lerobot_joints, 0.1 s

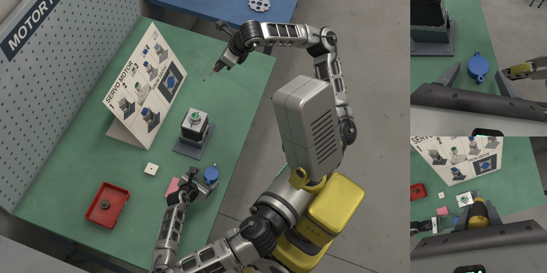R joints 123 37 -86 92 -80 96 -137, 486 -145 400, 41 7 -91, 23 -97 3, 33. L joints 56 63 -85 120 -73 32 -55, 342 76 54, 5 -82 -57, -100 -6 0, 80. Torso joints 381. Base. Camera -2 580 1442, 29 -40 -87, -77 -64 4
{"right_j1.pos": 123.1, "right_j2.pos": 36.7, "right_j3.pos": -85.8, "right_j4.pos": 91.6, "right_j5.pos": -80.4, "right_j6.pos": 95.6, "right_j7.pos": -136.9, "right_grip.pos": 30, "left_j1.pos": 56.1, "left_j2.pos": 62.9, "left_j3.pos": -85.3, "left_j4.pos": 120.5, "left_j5.pos": -73.0, "left_j6.pos": 31.8, "left_j7.pos": -54.7, "left_grip.pos": 73, "t1.pos": 381.5, "forward.pos": 0.0, "left.pos": 0.0, "turn_left.pos": 0.0}

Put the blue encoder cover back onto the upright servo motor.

{"right_j1.pos": 123.1, "right_j2.pos": 36.7, "right_j3.pos": -85.8, "right_j4.pos": 91.6, "right_j5.pos": -80.4, "right_j6.pos": 95.6, "right_j7.pos": -136.9, "right_grip.pos": 21, "left_j1.pos": 54.3, "left_j2.pos": 58.1, "left_j3.pos": -87.0, "left_j4.pos": 117.2, "left_j5.pos": -76.6, "left_j6.pos": 29.5, "left_j7.pos": -53.9, "left_grip.pos": 73, "t1.pos": 381.5, "forward.pos": -0.2, "left.pos": 0.0, "turn_left.pos": 0.0}
